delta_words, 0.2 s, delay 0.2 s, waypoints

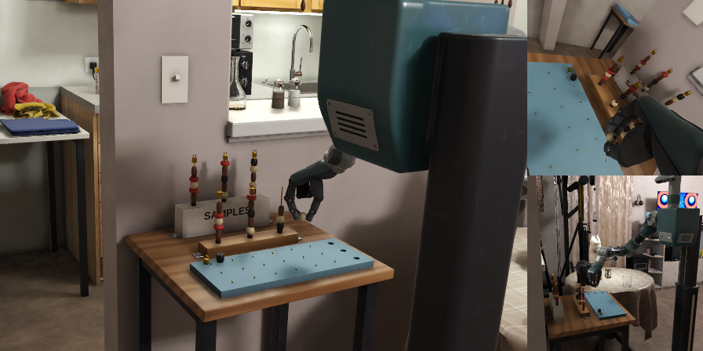R 110 461 1370, -4 100 2, -91 -5 42, 13, tips 15 30 125, 24 57 125, 7 60 125, -10 41 61, -22 40 55. Base. Camera 574, 1 26 96, 100 -5 0

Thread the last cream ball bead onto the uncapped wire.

R left 20 up 30 away 40 cw 16 close 13t500507499i499497499m500496499r500499500l500500500 B500500500
